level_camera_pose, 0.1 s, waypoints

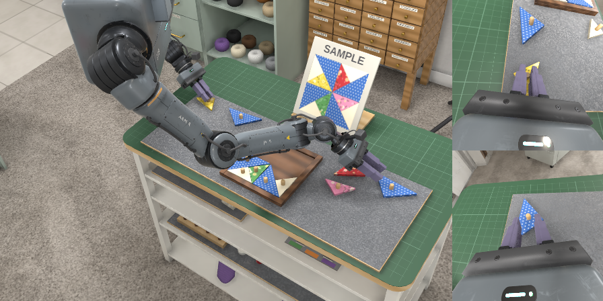R 347 1146 1030, 75 55 -37, -44 0 -90, 30. L -174 1178 1480, 57 62 -55, -69 0 -72, 12. Base. Camera 1217, -6 70 71, 100 9 0
R587786507575555463456500410030 L457794620557562445431500428012 B500500500

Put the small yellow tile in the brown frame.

R587786508575555463456500410030 L457787620556562445430500428000
